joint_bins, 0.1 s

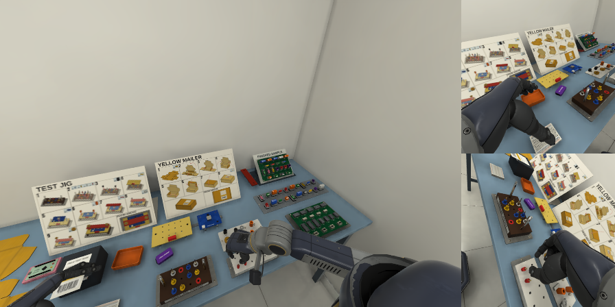R joints 82 57 -115 122 45 -52 6, 366 -148 97, 1 0 -100, 74 67 1, 11, tips 15 28 125, 16 64 126, 7 44 74, -10 40 66, -21 39 60. L joints 100 38 -76 95 90 -77 -27, 411 303 148, 0 -56 -83, -94 29 -19, 96, tips 15 12 123, 21 -106 124, 4 -106 125, -13 -107 122, -28 -104 102. Torso joints 650. Base. Camera 116 -31 714, 80 -30 -53, -35 -94 0

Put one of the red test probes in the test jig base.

130 127 124 124 126 132 126 29 128 128 128 128 128 128 128 128 128 128 128 128 128 128 128 128 128 128 128 128 128 128 255 128 128 128 128 128 128 128 128 128 128 128 128 128 128 128 128 128 128 128
